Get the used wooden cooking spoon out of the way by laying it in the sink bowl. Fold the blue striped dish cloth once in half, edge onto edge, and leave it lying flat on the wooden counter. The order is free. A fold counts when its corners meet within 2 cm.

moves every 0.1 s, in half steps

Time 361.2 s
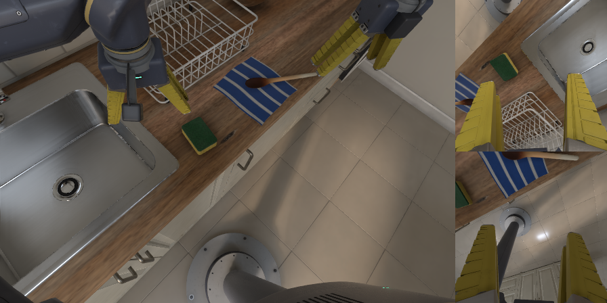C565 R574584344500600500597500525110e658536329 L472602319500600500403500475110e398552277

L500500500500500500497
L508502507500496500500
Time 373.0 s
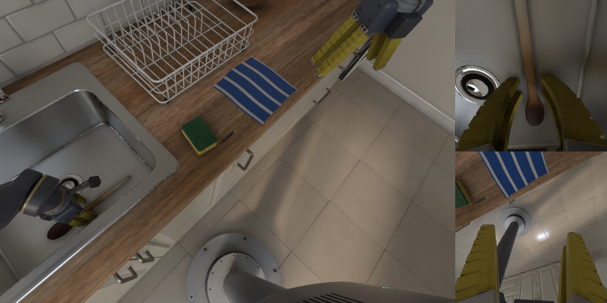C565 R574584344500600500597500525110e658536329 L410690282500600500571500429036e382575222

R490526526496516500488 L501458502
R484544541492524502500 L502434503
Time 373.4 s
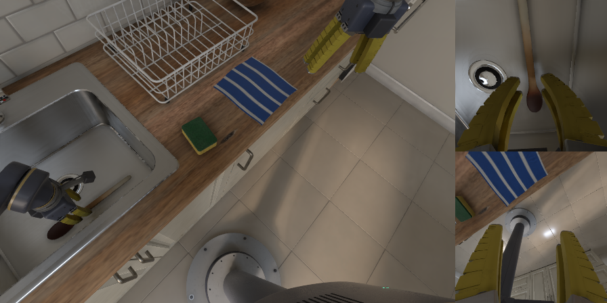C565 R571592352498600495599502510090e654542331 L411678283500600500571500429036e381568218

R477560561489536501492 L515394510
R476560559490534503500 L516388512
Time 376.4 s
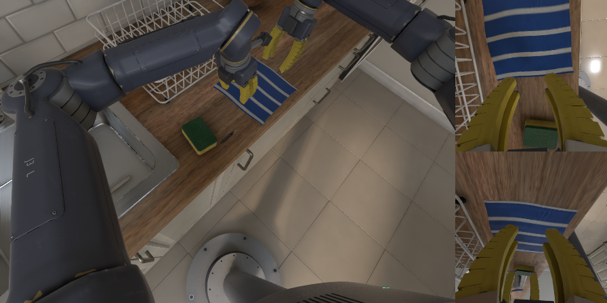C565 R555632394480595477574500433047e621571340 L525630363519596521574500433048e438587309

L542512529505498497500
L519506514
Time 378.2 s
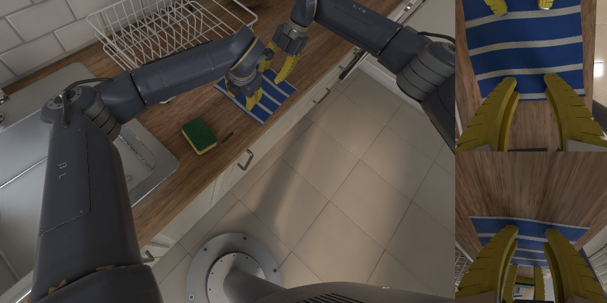C565 R554646394480595477574500433047e618579339 L530646367521595523574500433048e444597309

hold
R502504499500500500490 L500504500500500500490
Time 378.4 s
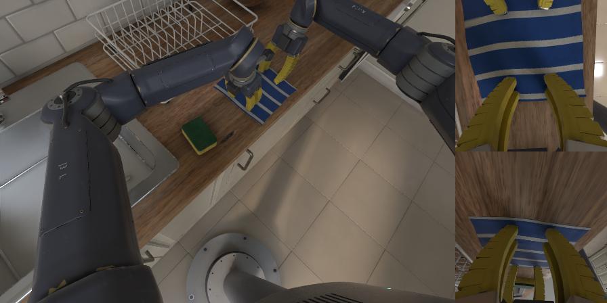C565 R554646394480595477574500433047e618579339 L530646367521595523574500433048e444597309

L500502500
R500502500
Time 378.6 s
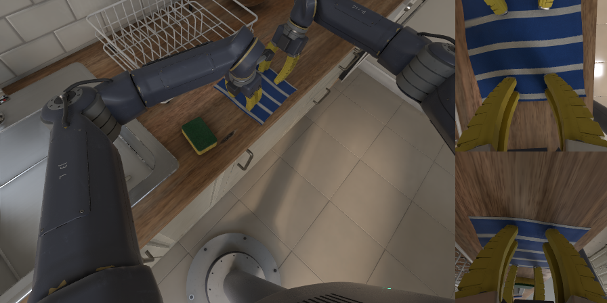C565 R555646394480595477574500433047e618579339 L530646367521595523574500433048e444597309

R500502500
hold
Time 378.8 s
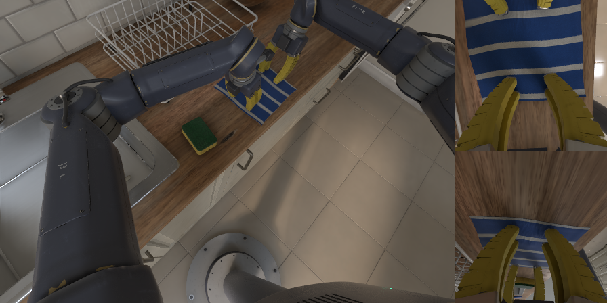C565 R554646394480595477574500433040e618579339 L530646367521595523574500433044e444597309

hold
L500502500500500500497
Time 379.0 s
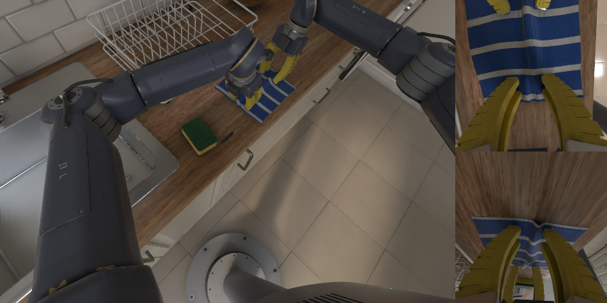C565 R555646394480595477574500433038e618579339 L530646367521595523574500433039e444597309

hold
R500502500500500500490 L500502500500500500490
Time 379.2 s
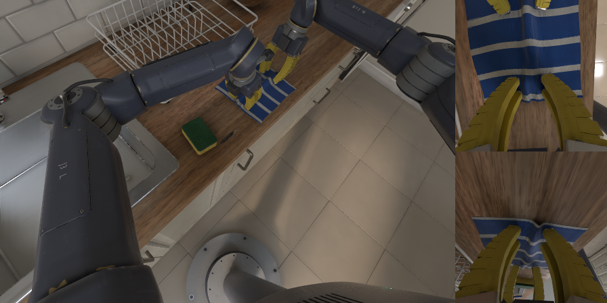C565 R555646394480595477574500433038e618579339 L530646367521595523574500433037e444597309

hold
hold
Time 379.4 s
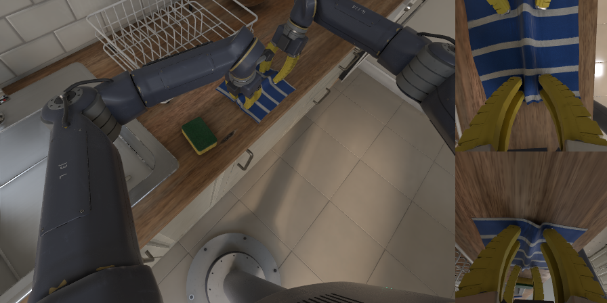C565 R555646394480595477574500433038e618579339 L530646367521595523574500433028e444597309

hold
hold
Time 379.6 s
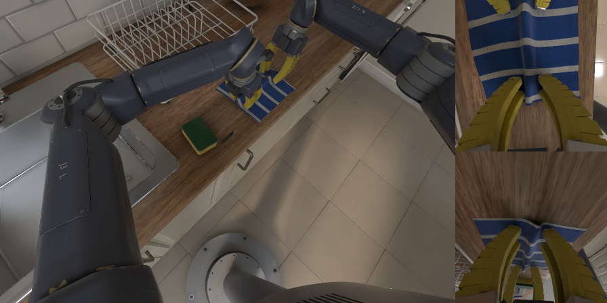C565 R555646394480595477574500433034e618579339 L530646367521595523574500433028e444597309

hold
R500502500500500500490 L500502500500500500490
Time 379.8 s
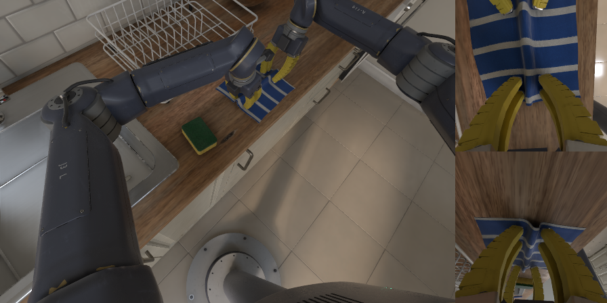C565 R555646394480595477574500433029e618579339 L530646367521595523574500433028e444597309

hold
R500502500
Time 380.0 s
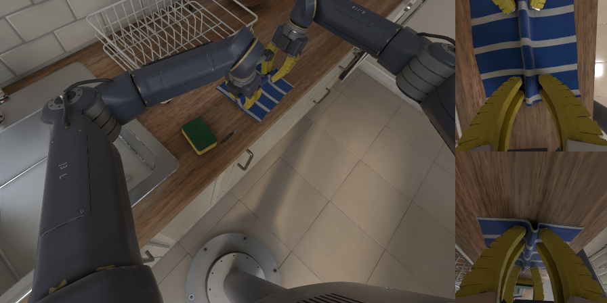C565 R555646394480595477574500433021e618579339 L530646367521595523574500433028e444597309

R500502500500500500497
L500502500
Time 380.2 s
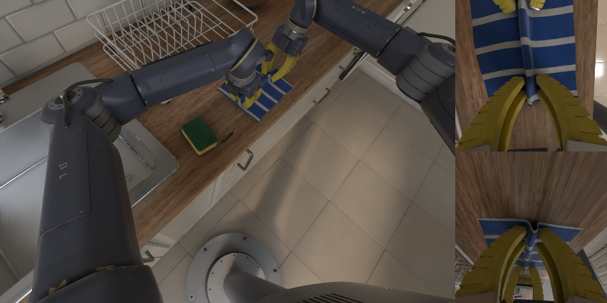C565 R555646394480595477574500433019e618579339 L530646367521595523574500433020e444597309

hold
R500502500500500500490 L500502500500500500490
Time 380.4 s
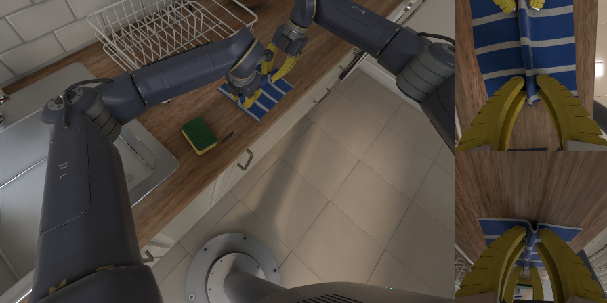C565 R555646394480595477574500433019e618579339 L530646367521595523574500433020e444597309

R500504500500500500490 L500504500500500500490
R500506500500500500494 L500506500500500500493
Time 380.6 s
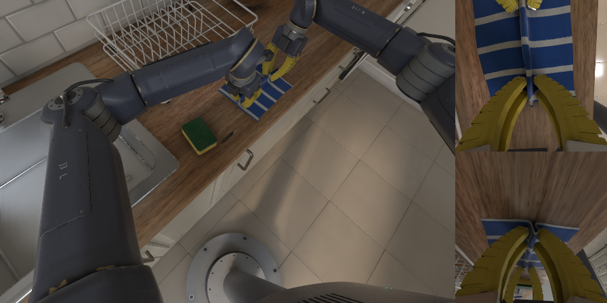C565 R555646394480595477574500433010e618579339 L530646367520595523574500433011e444597309

R500504500500500500495 L500504500500500500494
R500504500498500501495 L500504500500500500494
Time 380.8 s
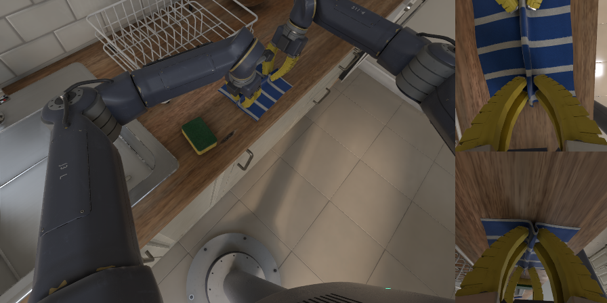C565 R555646394480595477574500433010e618579339 L530646367520595523574500433011e445597309

R500504500498500501495 L500504500500500500494
hold
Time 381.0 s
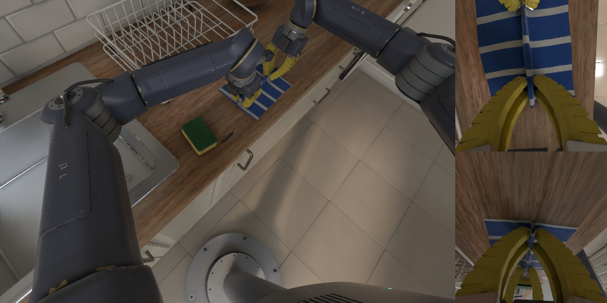C565 R555646394480595477574500433002e618579339 L530646367520595523574500433005e445597309

L500504500
hold
hold
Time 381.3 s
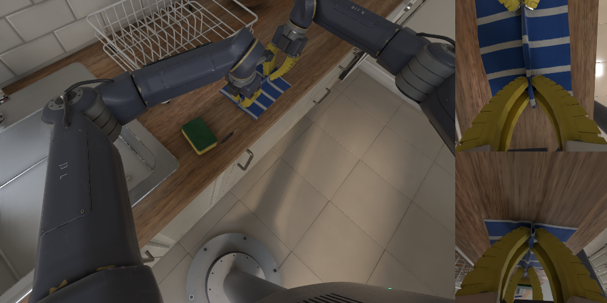C565 R555646394480595477574500433002e618579339 L530646367520595523574500433002e445597309

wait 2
R500492500 L500492500e499504498
R500480500500502500500 L500480500
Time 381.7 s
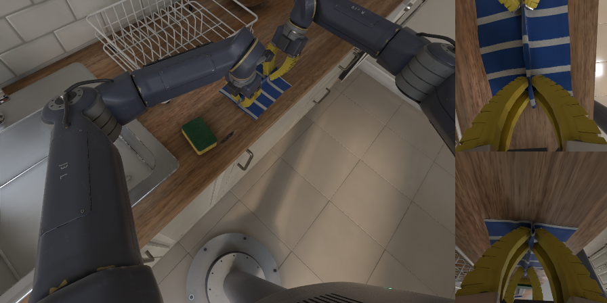C565 R555646394480595477574499433002e618579339 L530646367520595523574500433002e445597309

R502464499 L502466499500502500500
R503454498501502502500 L502454499
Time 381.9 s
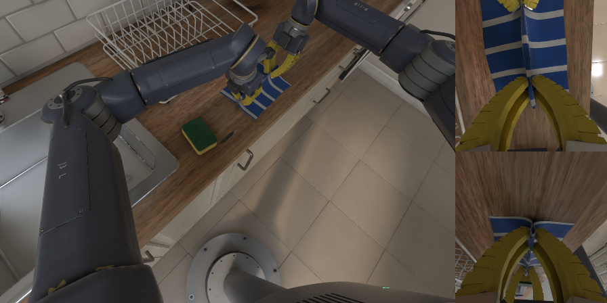C565 R555643393480595477574500433002e619577339 L530643366520595523574500432002e444596309

R504448495501504502500e522480502 L503448498500502500500
R505444493e523480501 L504446495500502500500
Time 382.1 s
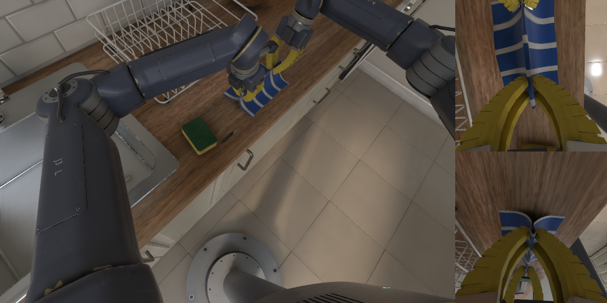C565 R555637393479595478573500432002e622575339 L531638366521595522573500432002e444593310

R510444490 L507442492500504500500
R516444487500502500500 L510442490500504500500
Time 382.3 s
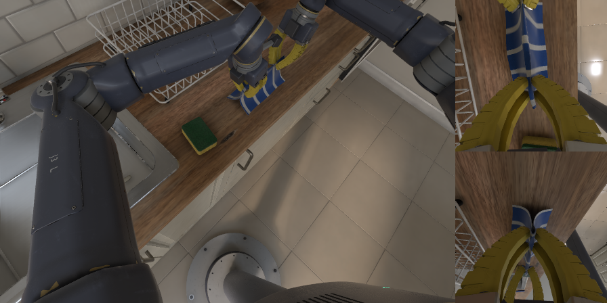C565 R556632392479595478573500431002e625573339 L531632366521595522573500431002e444589312

R516448484498504501500 L514448488
R515454485 L512456489500502500500
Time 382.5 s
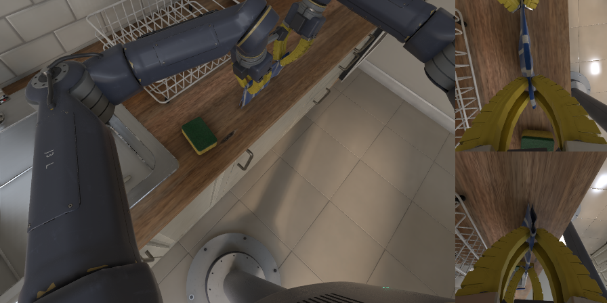C565 R558626390478595479572501430002e628570339 L533626364521595522572500430002e444586313

R512468489 L510466492
R510476492499500498500 L506478494497502499500
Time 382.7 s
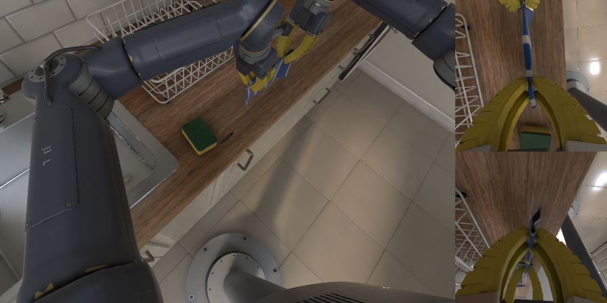C565 R559622389478595478571501430002e631568339 L534622363521595523571501430002e444583314

L504488495
R501496497
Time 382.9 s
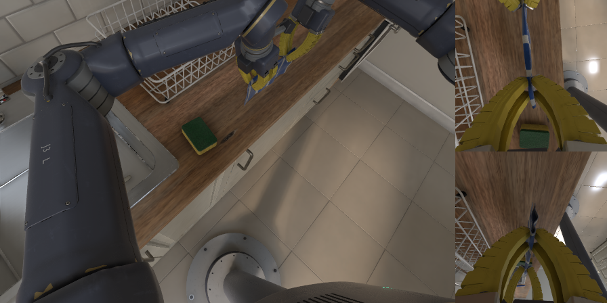C565 R560621389479595478571500430002e632567339 L534621363522595521571500430002e445582314

hold
R500500500
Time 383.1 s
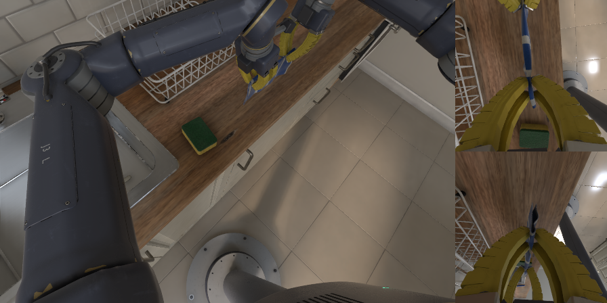C565 R560621388479595478571500430002e632567339 L534621363522595521571500430002e445582314

hold
hold
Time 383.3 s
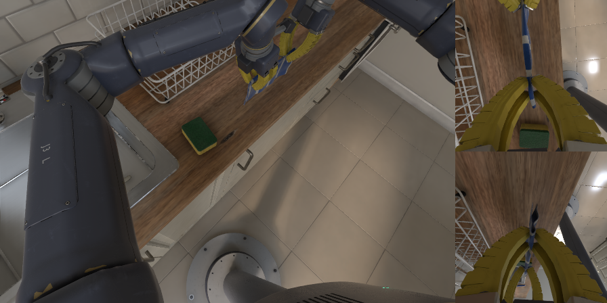C565 R560621389479595478571500430002e632567339 L534621363522595521571500430002e445582314

hold
hold
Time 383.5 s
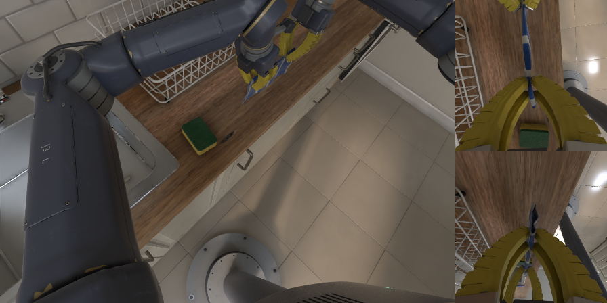C565 R560621389479595478571500430002e632567339 L534621363522595521571500430002e445582314

hold
hold
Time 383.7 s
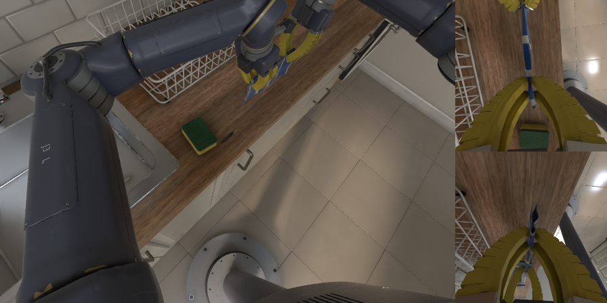C565 R560621389479595478571500430002e632567339 L534621363522595521571500430002e445582314

hold
hold
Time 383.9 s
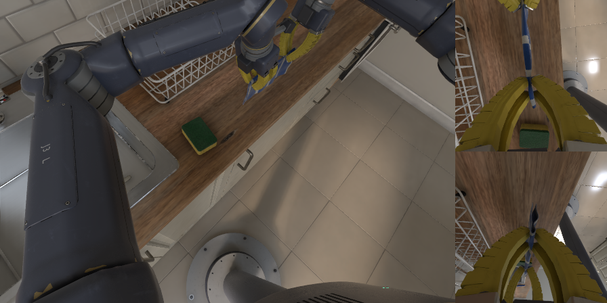C565 R560621389479595478571500430002e631567339 L534621363522595521571500430002e445582314

hold
hold
R509500491 L509500491
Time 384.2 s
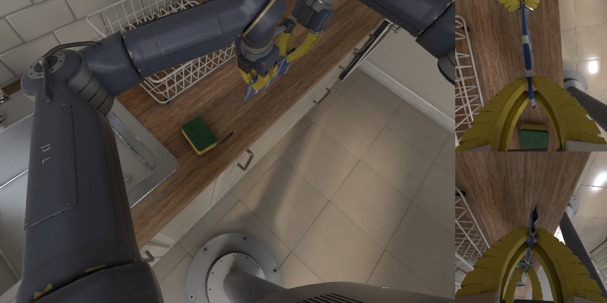C565 R560621389479595478571500430002e631567339 L534621363522595521571500430002e445582314

R521500479 L521500479
R536500466 L534500467
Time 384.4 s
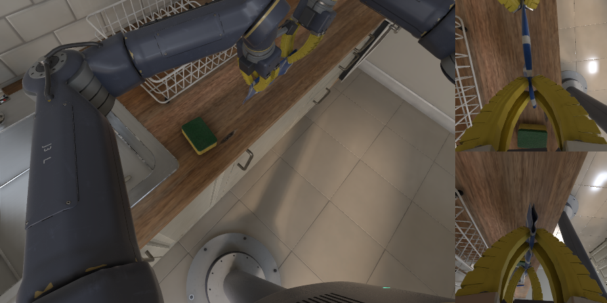C565 R561621387479595478571500430002e635567338 L536621361522595521571499430002e446582315

R544500460 L544500460
R551500451 L551500448
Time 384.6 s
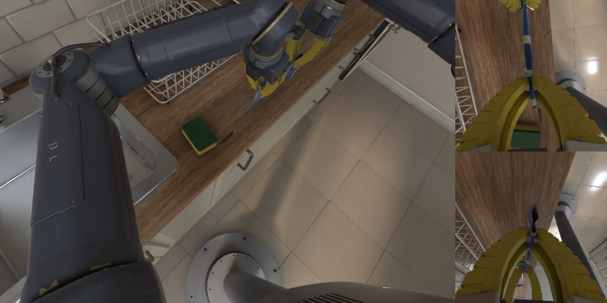C565 R566621382479595478571500430002e641568336 L540621357522595521571500430002e448583316

R555500446 L556500444e536512512
R557502443 L557502443
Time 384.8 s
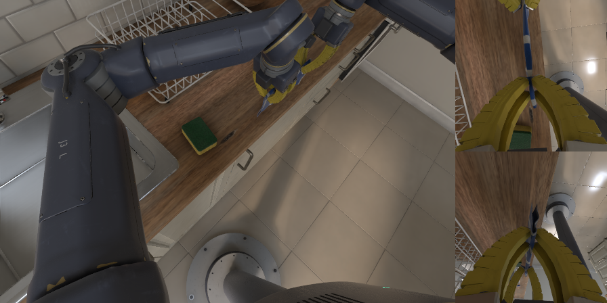C565 R571621377479595479571500430002e649569334 L546621351522595522571500430002e451584317

R557506446e573518466 L557506446500500500500e540500514
R546520456 L546520456e530494513
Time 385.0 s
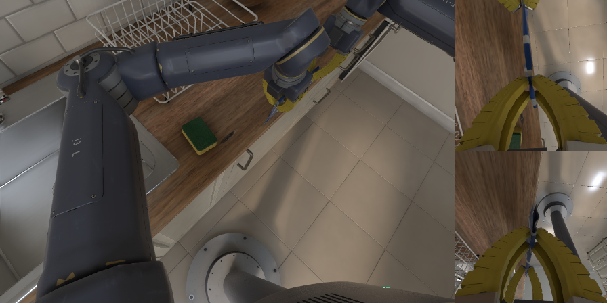C565 R577621371479595479571500430002e657570330 L552621345522595522571500430002e456584318

R533536468 L531536469e521508504
R515550485 L515552485e509526495
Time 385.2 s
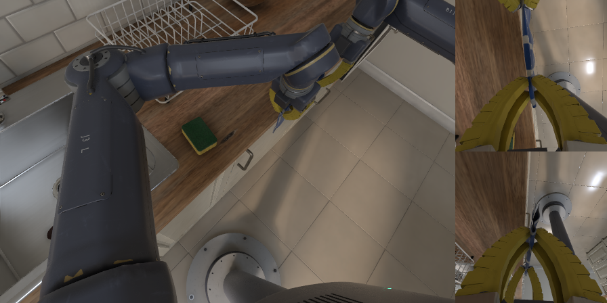C565 R581625368478595478571500430002e661573328 L555625342522595522571500430002e458584319

R501554497 L501556497e498524492
R485550515 L485550515e482508492
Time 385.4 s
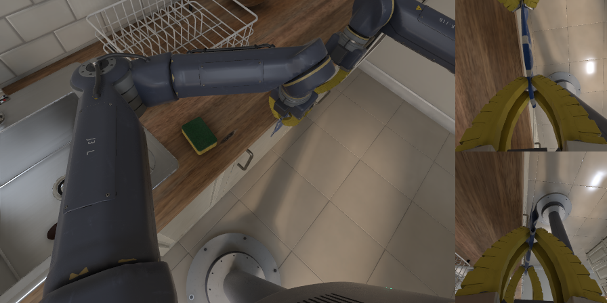C565 R581630367478595478571500430002e661576327 L556631341521595522571500430002e458587318

R472540527 L470538528
R460526539 L460524539
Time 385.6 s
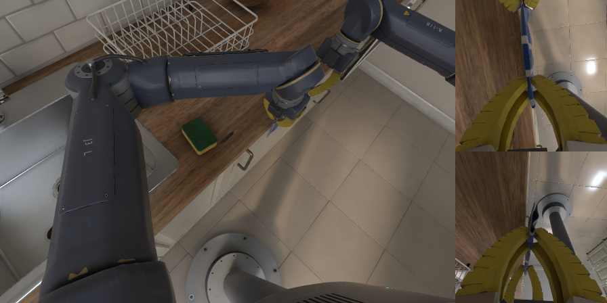C565 R578635370478595478571500430002e658578328 L553635344521595522571500430002e456587317

R455516543 L457516542
R456512545 L455514543
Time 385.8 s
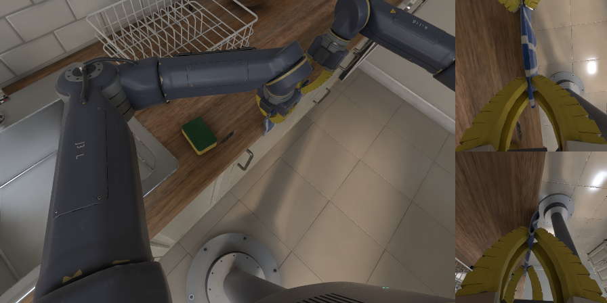C565 R574636374479595477571499430002e652579331 L549637348522595521571500430002e452588316

R459514541 L457514542
R460516539 L458514540
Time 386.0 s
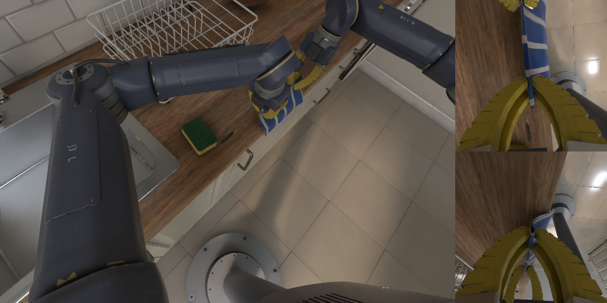C565 R570638379479595477571499430002e645579333 L544638353522595521571500430002e449588314

R461516538 L461516538
R461518538 L461518538
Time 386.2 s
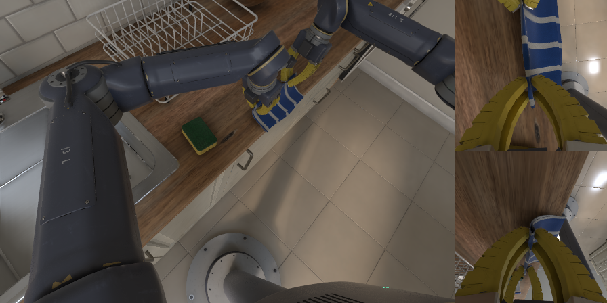C565 R567639381479595477571499430002e639579335 L541639356522595521571500429002e447588313

R461520538 L463518537
R463520537 L463518537
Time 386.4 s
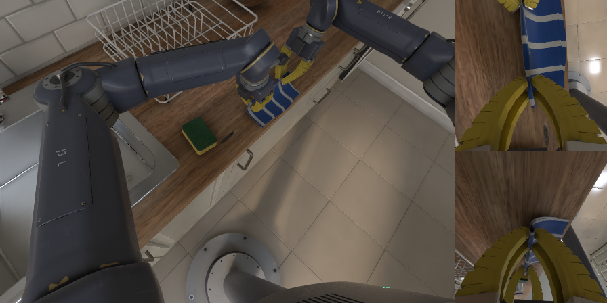C565 R562642386479595477571499430002e633579337 L536642361522595521571500429002e445589312

R465518536 L463518537
R473514529 L472516527
